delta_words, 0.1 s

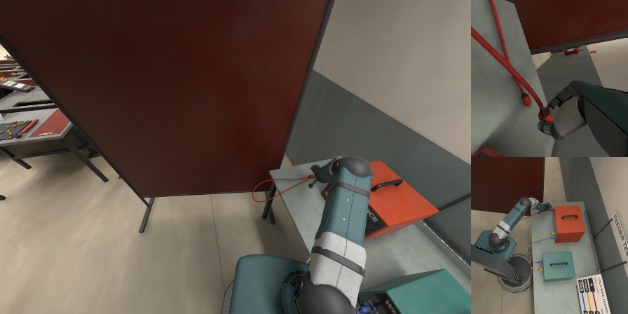R 547 833 615, 59 80 11, -17 -1 99, 9, tips 16 30 124, 17 63 125, 6 45 63. Base. Camera 1749, 0 73 68, 100 0 0

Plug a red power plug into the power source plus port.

R left 37 up 19 near 30 tipnear 1 ccw 2 close 9t504529488i503470486m500500500 B500500500
